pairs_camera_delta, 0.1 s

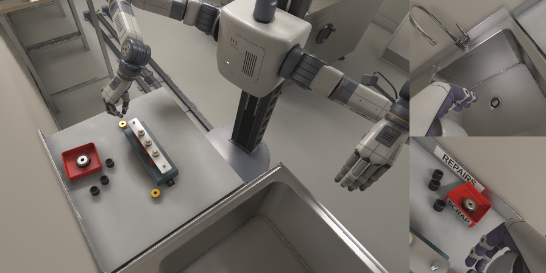R -293 -84 939, -5 58 81, -76 50 -41, 1, tips 15 38 124, 24 53 125, 6 55 125, -10 40 66, -21 39 60. L 365 70 665, -5 58 81, 67 -58 46, 96, tips 15 12 123, 21 -106 124, 4 -106 125, -13 -107 122, -28 -104 102. Base. Camera 1673, 5 -58 -81

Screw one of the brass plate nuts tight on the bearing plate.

R: position x=+0 y=+1 z=+2 grip=+9 thumb thumb_x=+0 thumb_y=-9 thumb_z=+0 index index_x=+0 index_y=+9 index_z=+0 middle middle_x=+0 middle_y=+9 middle_z=+0 little little_x=+0 little_y=+0 little_z=+0 | L: position x=+0 y=+0 z=+0 | base forward=+0 left=+0 turn_left=+0.0
